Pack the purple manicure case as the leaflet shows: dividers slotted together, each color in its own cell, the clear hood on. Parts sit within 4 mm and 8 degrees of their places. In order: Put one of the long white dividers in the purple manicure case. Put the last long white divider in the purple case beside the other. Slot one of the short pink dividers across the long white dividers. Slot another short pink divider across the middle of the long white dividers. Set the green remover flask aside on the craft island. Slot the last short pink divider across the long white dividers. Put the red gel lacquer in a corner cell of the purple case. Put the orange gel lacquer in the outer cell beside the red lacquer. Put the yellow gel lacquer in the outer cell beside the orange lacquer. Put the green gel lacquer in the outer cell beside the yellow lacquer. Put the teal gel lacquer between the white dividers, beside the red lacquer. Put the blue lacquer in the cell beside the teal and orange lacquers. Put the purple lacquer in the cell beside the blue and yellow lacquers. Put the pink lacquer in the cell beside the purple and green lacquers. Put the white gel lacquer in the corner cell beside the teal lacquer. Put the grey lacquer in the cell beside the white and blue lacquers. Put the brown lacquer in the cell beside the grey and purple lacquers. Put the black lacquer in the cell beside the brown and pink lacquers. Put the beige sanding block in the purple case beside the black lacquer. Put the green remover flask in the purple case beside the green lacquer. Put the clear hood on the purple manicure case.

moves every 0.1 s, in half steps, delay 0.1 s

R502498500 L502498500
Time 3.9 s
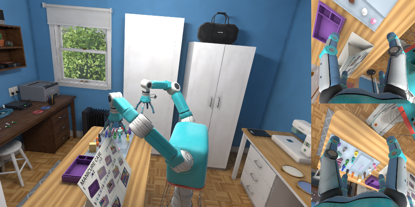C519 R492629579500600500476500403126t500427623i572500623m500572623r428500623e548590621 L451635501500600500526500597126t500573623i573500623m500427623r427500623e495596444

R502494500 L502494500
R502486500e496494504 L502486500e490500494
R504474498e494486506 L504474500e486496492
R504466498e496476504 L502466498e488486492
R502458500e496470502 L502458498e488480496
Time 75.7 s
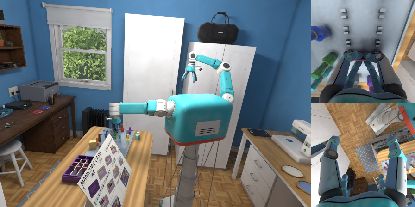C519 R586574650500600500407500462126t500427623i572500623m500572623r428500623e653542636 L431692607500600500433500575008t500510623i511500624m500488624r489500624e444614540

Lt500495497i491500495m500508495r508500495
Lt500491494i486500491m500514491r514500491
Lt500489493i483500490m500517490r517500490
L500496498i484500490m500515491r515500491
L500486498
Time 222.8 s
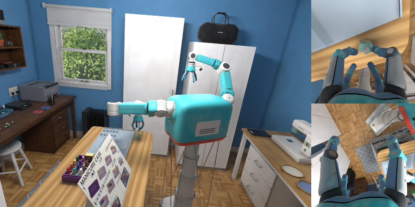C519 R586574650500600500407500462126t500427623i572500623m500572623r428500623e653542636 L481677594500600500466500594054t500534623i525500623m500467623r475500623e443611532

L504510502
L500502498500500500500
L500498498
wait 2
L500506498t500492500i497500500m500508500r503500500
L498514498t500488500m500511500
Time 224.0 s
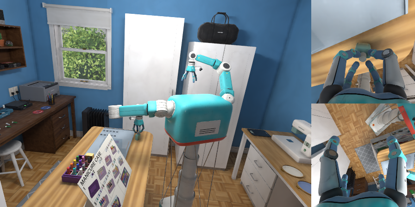C519 R586574650500600500407500462126t500427623i572500623m500572623r428500623e653542636 L481686595500600500467500594031t500523622i516500621m500479621r484500621e444618535

Lt500484492i479500488m500523488r521500488
Lt500505503i509500504m500493504r491500504
Lt500510505i512500505m500489506r488500505
Lt500511505i513500505m500487505r487500505
Lt500499502i499500502m500501502r501500502
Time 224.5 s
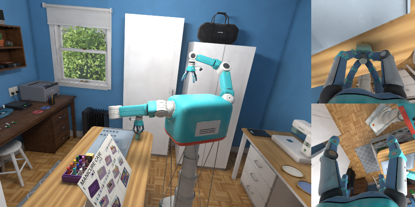C519 R586574650500600500407500462126t500427623i572500623m500572623r428500623e653542636 L481687595500600500467500594024t500519622i518500622m500482622r482500622e444618535

Lt500495500i494500500m500506500r506500500
Lt500493499i492500499r508500499
Lt500493499i492500499m500508499r508500499
Lt500494499i493500499m500507499r507500499
Lt500495500i494500500m500506500r506500500
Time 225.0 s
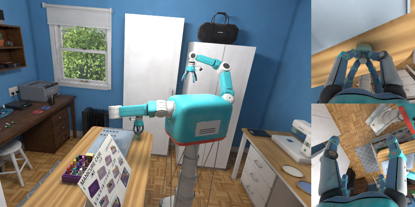C519 R586574650500600500407500462126t500427623i572500623m500572623r428500623e653542636 L481687595500600500467500594019t500516623i516500624m500484624r484500624e444618535

Lt500499499i497500498m500503498r503500498
Lt500495497i490500495m500509495r509500495
Lt500490494i484500491m500515491r515500491
Lt500489494i483500490m500517490r517500490
L502494498m500516491
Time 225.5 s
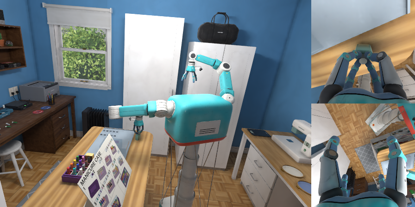C519 R586574650500600500407500462126t500427623i572500623m500572623r428500623e653542636 L481687595500600500467500594013t500513623i513500623m500487623r487500623e444618535

L502482498500498500500r516500491
L498464498500494500500
L494440492500484500500
L486422482500476500500
L473418469500470500500
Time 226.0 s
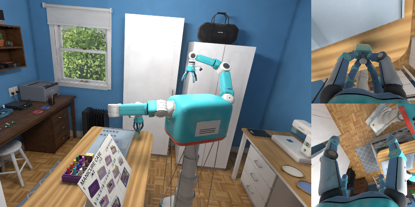C519 R586574650500600500407500462126t500427623i572500623m500572623r428500623e653542636 L480678594500600500460500591012t500513622i513500623m500487623r487500623e443614533

L459426455500466500500
L449442443500462500500
L443460435500462500500
L441474433500464500500
L441484433500462500500
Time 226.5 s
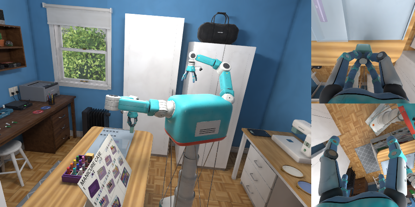C519 R586574650500600500407500462126t500427623i572500623m500572623r428500623e653542636 L467663580500600500432500573012t500513622i513500623m500487623r487500623e443594516

L441492435500462500500
L441496435500462500500
L443496435500462500500
L445496437500464500500
L445496439500464500500
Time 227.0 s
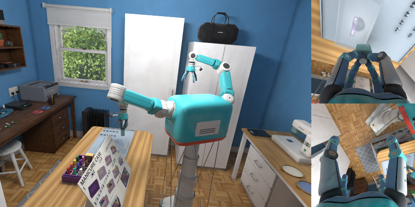C519 R586574650500600500407500462126t500427623i572500623m500572623r428500623e653542636 L451662563501600500410500544012t500513622i513500623m500487623r487500623e453573501

L445496439500462502500
L445496439498462502500e524474481
L445496439500462500500
L445498439500462500500
L445498437500462500500
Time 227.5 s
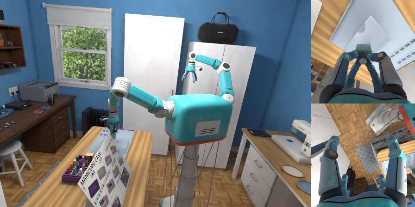C519 R586574650500600500407500462126t500427623i572500623m500572623r428500623e653542636 L435662547500600500400500510012t500513622i513500623m500487623r487500623e460563496

L445496439500464500500
L445496437500464500500
L445498435500462500500
L443498435498462500500
L441496433498462502500
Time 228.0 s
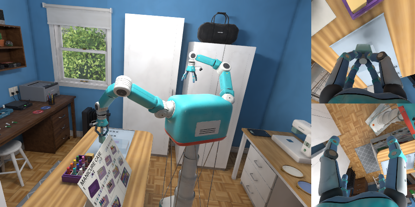C519 R586574650500600500407500462126t500427623i572500623m500572623r428500623e653542636 L418662528501600500404501471012t500513622i513500623m500487623r487500623e462561494

L439496431500462502500
L434496429500462500500
L434500429500464500500
L437510431500466500500
L445522439500468502500
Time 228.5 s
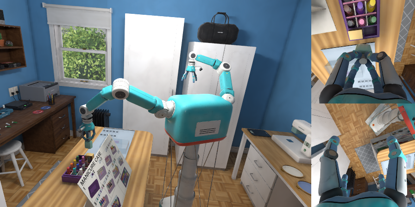C519 R586574650500600500407500462126t500427623i572500623m500572623r428500623e653542636 L400663509501600500420501440012t500513622i513500623m500487623r487500623e458568495

L463536459500474502500
L482544478500482500500
L494538492498490500500
L500524498
L502508500500500502500
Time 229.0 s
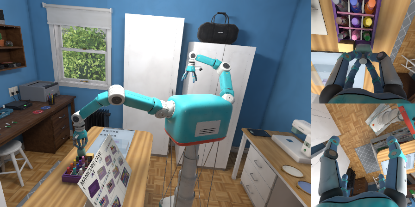C519 R586574650500600500407500462126t500427623i572500623m500572623r428500623e653542636 L395673504501600500430500428012t500513622i513500623m500487623r487500623e453576497

L500500498
hold
hold
hold
hold
L502504500498502500500
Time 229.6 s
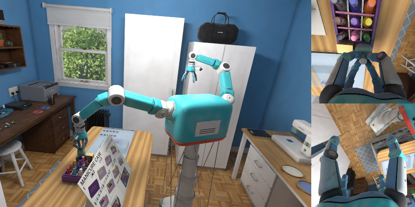C519 R586574650500600500407500462126t500427623i572500623m500572623r428500623e653542636 L395673504500600500430500428012t500513622i513500623m500487623r487500623e453576497

L500514500498504500500
L500520500498504500500
L500522498
L500530498
L500540498i484501491r516501492
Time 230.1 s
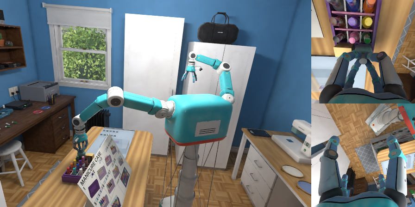C519 R586574650500600500407500462126t500427623i572500623m500572623r428500623e653542636 L395679504500600499429499430012t500513622i513500623m500487623r487500623e452579498

L502534498i484501491r516501492
L500522500i484501490r516501491
L500508500i484501491r516501491
L502502498i484501491r516501491
Li484501491r516501491
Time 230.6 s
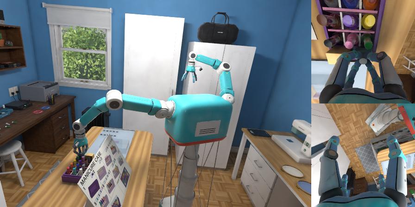C519 R586574650500600500407500462126t500427623i572500623m500572623r428500623e653542636 L395686504500600499429499430012t500513622i513500623m500487623r487500623e450584499

Li484501491r516501491
Lt500492496i487501493m500512494r512501494
L500498500t500497499i496500498m500504498r504500498
Lt500501500i501500500m500499500r499500500
L500496500t500502500i502500500m500498500r498500500
L500494500t500503500i503500500m500497500r497500500
L500484500t500504500i504500500m500496500r496500500
L502472500t500505500i506500500m500494500r494500500
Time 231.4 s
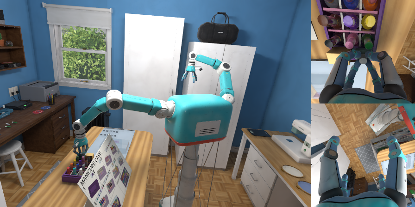C519 R586574650500600500407500462126t500427623i572500623m500572623r428500623e653542636 L395685504500600499429499430017t500516623i516500623m500485623r485500623e450584499

L510454508t500504500
L520444522m500496500
L539450541502502500500r498500500
L555462559t500501500
L566476571500502500500e522462490
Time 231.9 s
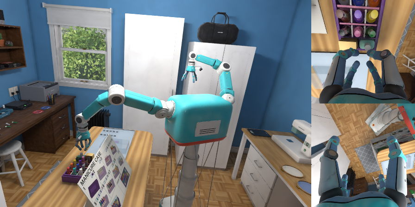C519 R586574650500600500407500462126t500427623i572500623m500572623r428500623e653542636 L399674509500600499428499431028t500521623i521500623m500479623r479500623e454574497

L570486575e518474492
L570492579500502500500
L572496579502504498500
L572498579
L572500577500502500500
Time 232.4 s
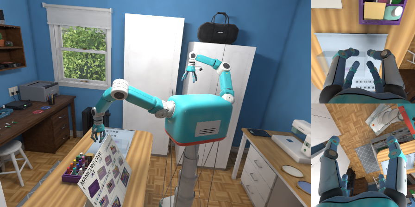C519 R586574650500600500407500462126t500427623i572500623m500572623r428500623e653542635 L418671529500600499426499432030t500522623i521500623m500478623r478500623e458566496

L570502575500502500500
L566504573502502500500
L555508561
L545510547
L527512529
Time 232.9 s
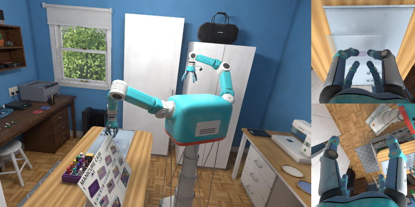C519 R586574650500600500407500462126t500427623i572500623m500572623r428500623e653542635 L436672549500600500425500434030t500522623i521500623m500478623r478500623e456569499

L512512514
hold
L502502500500502500500
hold
hold
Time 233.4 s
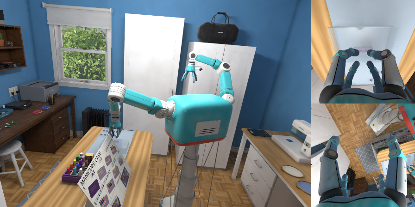C519 R586574650500600500407500462126t500427623i572500623m500572623r428500623e653542635 L440675553500600500425500434030t500522623i521500623m500478623r478500623e453573500

hold
L500510498t500504500i504500500m500496500r496500500
L500524500
L500540500m500497500r497500500
L500550500t500501500
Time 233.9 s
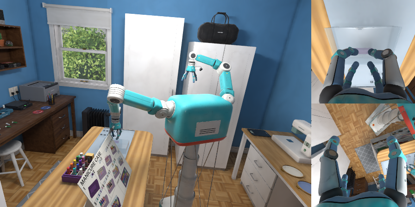C519 R586574650500600500407500462126t500427623i572500623m500572623r428500623e653542635 L440678554500600500425500434036t500525623i524500623m500475623r476500623e452575500

L502544498
L502528498
L500512498
hold
hold
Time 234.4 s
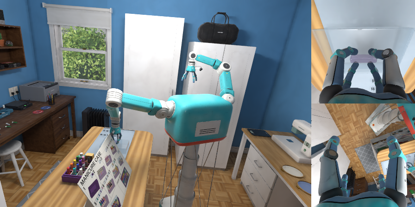C519 R586574650500600500407500462126t500427623i572500623m500572623r428500623e653542635 L440687554500600500425500434037t500525623i525500623m500475623r475500623e449582502

hold
Lt500495500i495500500m500504500r505500500
hold
Lt500495500i495500500m500504500r505500500
Lt500495500i495500500m500504500r505500500
Lt500495500i495500500m500504500r505500500
Lt500501500i495500500m500504500r505500500
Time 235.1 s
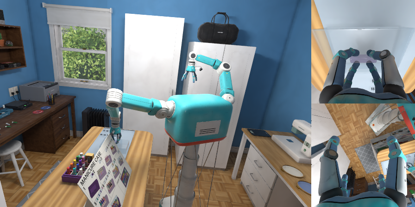C519 R586574650500600500407500462126t500427623i572500623m500572623r428500623e653542635 L440687553500600500425500434027t500520623i521500623m500479623r480500623e449582502

Li499500500m500504500r505500500
Lm500505500r501500500
Lm500505500
Lt500499499i498500499m500501499r502500499
Lt500492497i488500495m500510495r512500495
Lt500485493i479500489m500519489r521500488
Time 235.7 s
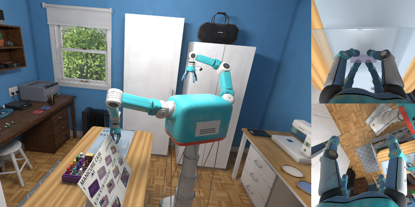C519 R586574650500600500407500462126t500427623i572500623m500572623r428500623e653542635 L440687554500600500425500434023t500521623i519500624m500484623r484500623e449582502

Lt500482491i473500484m500524484r525500484
Lm500523485
L500492500t500485492i475500485
L500480500
L500458500500504500500
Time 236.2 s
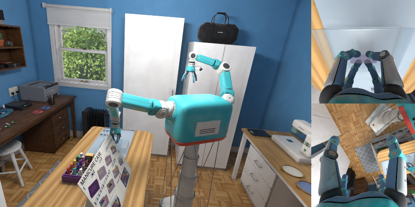C519 R586574650500600500407500462126t500427623i572500623m500572623r428500623e653542635 L440686553500600500425500434018t500517622i517500622m500486622r486500622e449582502

L498436496500512500500
L490420490500522500500
L482416482500530498500
L469424473500534498500e534450479
L457438463500536500500
